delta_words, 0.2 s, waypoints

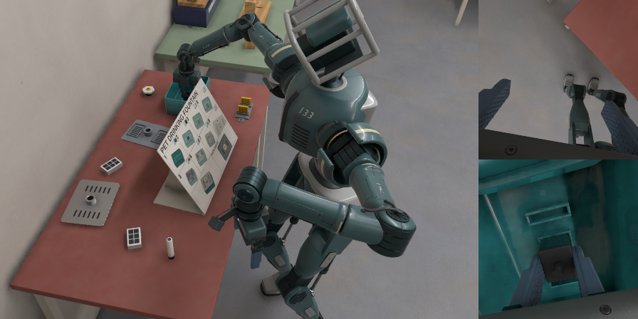R -190 1221 1658, 0 100 -1, 98 0 -21, 33. L 42 927 668, 0 100 0, -33 0 95, 110. Base. Camera 1268, 2 70 72, 100 -3 0

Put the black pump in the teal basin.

R down 5 close 33 L right 0 B500500500
